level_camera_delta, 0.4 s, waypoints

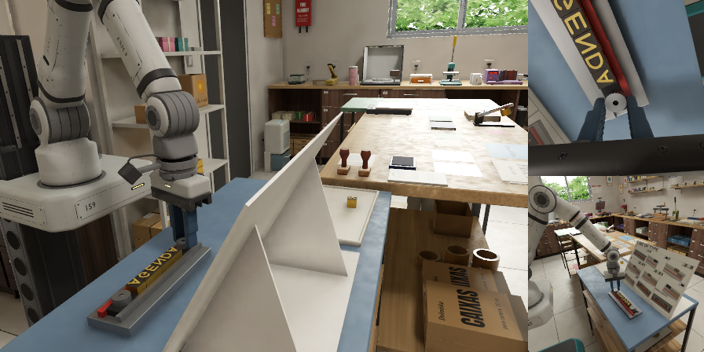R -154 316 613, -1 100 0, -76 0 65, 25. Base. Camera 364, -1 31 95, 100 3 0

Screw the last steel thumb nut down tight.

R502500499500513499505 B500500500
